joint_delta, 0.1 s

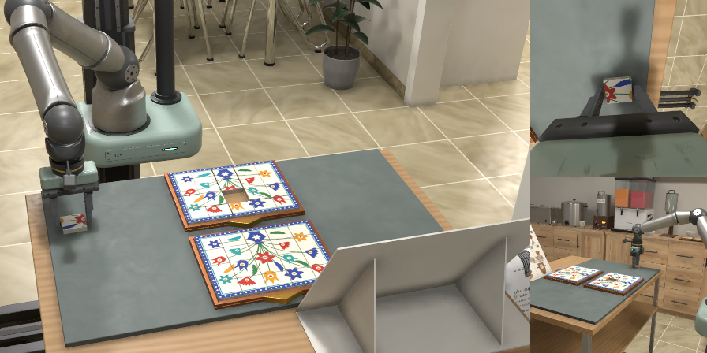R joints 54 46 57 87 -40 69 7, 582 -181 33, 0 0 -100, 4 -100 0, 56. Torso joints 360. Base. Camera 2056 -270 1069, -80 27 -54, 30 95 5

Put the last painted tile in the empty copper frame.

R500499500501500500500482 B500500500
